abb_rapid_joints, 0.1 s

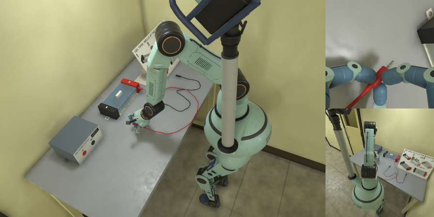R joints -36 35 131 50 -31 41, 427 220 38, 59 1 -81, 43 -85 31, 11, tips 0 -14 132, 10 6 131, -12 7 132. Torso joints 310. Base. Camera -191 844 1078, 38 -56 -74, -88 -47 -9
MoveAbsJ [-36.4,35.0,130.5,49.6,-30.5,41.5], vmax, fine, tool0;
g_MoveTo 10.5;
Set_thumb [0.0,-14.1,132.2];
Set_index [10.0,6.1,131.0];
Set_middle [-11.8,7.3,132.2];
Set_torso [309.6];
Set_base [0.0,0.0,0.0];

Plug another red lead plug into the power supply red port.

MoveAbsJ [-42.0,36.8,123.8,61.4,-30.9,33.1], vmax, fine, tool0;
g_MoveTo 0.0;
Set_thumb [0.0,-9.1,129.1];
Set_index [8.3,4.7,130.4];
Set_middle [-4.9,1.4,127.1];
Set_base [0.0,0.1,0.0];
